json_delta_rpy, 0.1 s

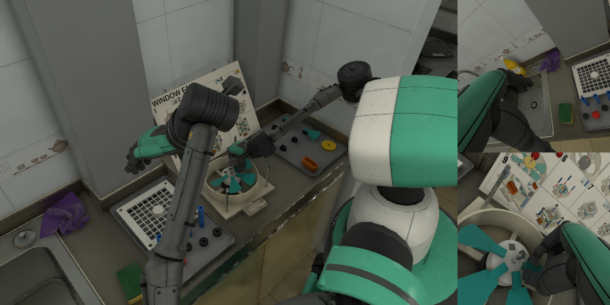R 497 -243 854, 3 -7 -100, 92 -39 6, 2, tips 15 34 124, 16 58 125, 7 45 63, -10 42 56, -22 41 51. L 424 172 1247, 0 0 -100, -100 0 0, 96, tips 15 12 123, 21 -106 124, 4 -106 125, -13 -107 122, -28 -104 102. Base. Camera 110 507 1719, 36 -64 -69, -87 -49 1

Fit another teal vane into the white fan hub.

{"right": {"position": {"x": -1.3, "y": 0.3, "z": -0.2}, "rotation": {"roll": 0.0, "pitch": 0.2, "yaw": -3.9}, "grip": 0.00}}
